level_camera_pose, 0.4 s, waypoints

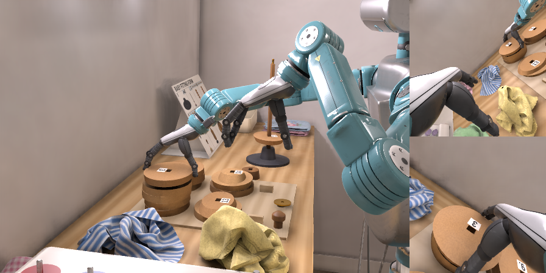R -84 409 1263, -8 98 -20, -98 -4 21, 96, tips 15 -22 118, 21 116 118, 4 111 122. L 112 237 939, 0 100 0, 98 0 -22, 96, tips 15 12 123, 21 -106 124, 4 -106 125. Base. Camera 1289, 1 24 97, 100 -2 0
R479602566492598480402496521096t500500500i500500500m500500500 L528559485500600500598500478096t500500500i500500500m500500500 B500500500

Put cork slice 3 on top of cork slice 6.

R479605566491597478402496521096t497508503i499491504m501497501
